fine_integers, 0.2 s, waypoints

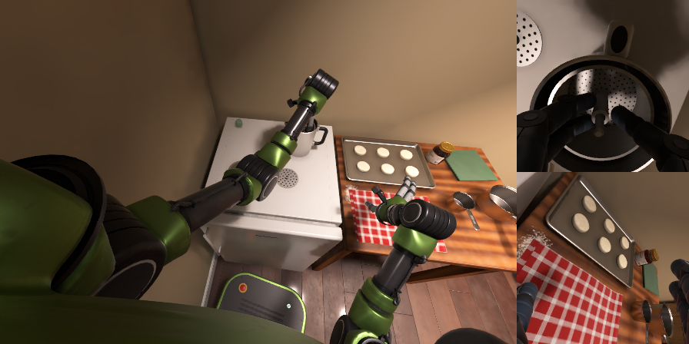R 542 -291 968, 84 -19 -51, 36 -52 78, 126, tips 0 -75 146, 12 74 147, -12 74 147. L 747 46 988, -3 2 -100, 95 30 -3, 15, tips 0 17 146, 12 -15 147, -12 -16 146. Base. Camera 101 22 1577, 52 18 -83, 32 -95 0
54158,-29140,96765,20598,10106,10209,12610,0,-7486,14559,1152,7366,14673,-1151,7366,14673,74671,4575,98775,-18323,-25023,40,1474,0,1666,14551,1152,-1466,14721,-1151,-1569,14637,0,0,0

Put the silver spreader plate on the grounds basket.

54148,-29145,96773,20585,10103,10214,12610,0,-7483,14560,1152,7360,14675,-1152,7360,14675,74678,4591,98800,-18323,-25024,41,1708,0,1766,14551,1151,-1698,14622,-1152,-1542,14638,-19,-4,-2
